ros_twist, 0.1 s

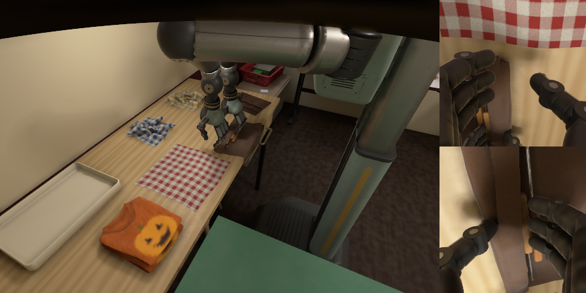R 414 4 811, -11 0 -99, -99 3 11, 31, tips 0 -25 145, 23 24 146, 0 24 146, -23 24 146. L 440 160 850, 2 0 -100, 100 -4 2, 35, tips 0 27 145, 23 -26 146, 0 -26 147, -23 -26 146. Base. Camera 92 842 1446, 32 -70 -64, -91 -42 1

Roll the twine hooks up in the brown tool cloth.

right_twist: {linear: {x: -0.007, y: 0.004, z: 0.000}, angular: {x: 0.00, y: 0.10, z: 0.00}}
right_gripper: {position: 0.024}
right_thumb: {thumb_x: 0.000, thumb_y: 0.000, thumb_z: 0.000}
right_index: {index_x: 0.000, index_y: 0.000, index_z: 0.000}
right_middle: {middle_x: 0.000, middle_y: 0.000, middle_z: 0.000}
right_ring: {ring_x: 0.000, ring_y: 0.000, ring_z: 0.000}
left_twist: {linear: {x: 0.000, y: 0.000, z: 0.000}, angular: {x: 0.00, y: 0.00, z: 0.00}}
left_gripper: {position: 0.035}
left_thumb: {thumb_x: 0.000, thumb_y: 0.000, thumb_z: 0.000}
left_index: {index_x: 0.000, index_y: 0.000, index_z: 0.000}
left_middle: {middle_x: 0.000, middle_y: 0.000, middle_z: 0.000}
left_ring: {ring_x: 0.000, ring_y: 0.000, ring_z: 0.000}
cmd_vel: {linear: {x: 0.000, y: 0.000}, angular: {z: 0.00}}
